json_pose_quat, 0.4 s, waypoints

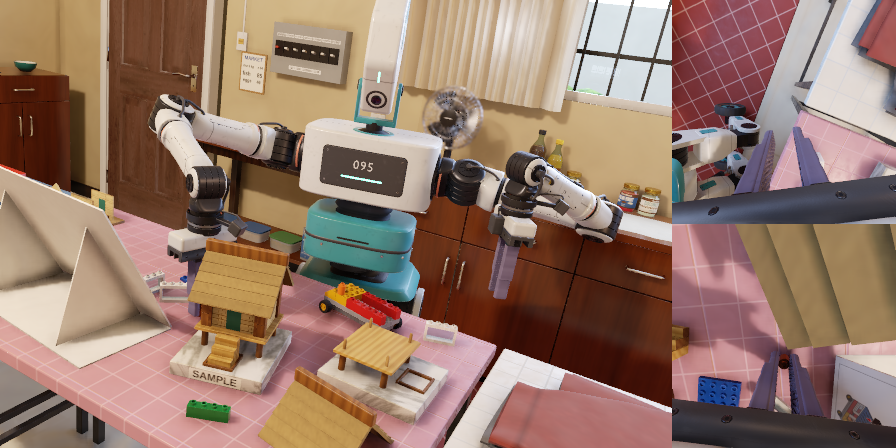R 508 -223 818, 0 0 -100, 88 -47 0, 15. L 300 347 908, 0 0 -100, 97 26 0, 27. Base. Camera 1474 228 1371, -93 -19 -31, -24 96 13
{"right": {"position": [0.508, -0.223, 0.818], "rotation": [0.001, -0.857, -0.516, 0.001], "gripper": 0.015}, "left": {"position": [0.300, 0.347, 0.908], "rotation": [0.000, 0.608, 0.794, 0.002], "gripper": 0.027}, "base": [0.000, 0.000, 0.000]}

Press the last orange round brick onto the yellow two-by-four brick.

{"right": {"position": [0.508, -0.223, 0.827], "rotation": [0.001, -0.854, -0.520, 0.001], "gripper": 0.000}}
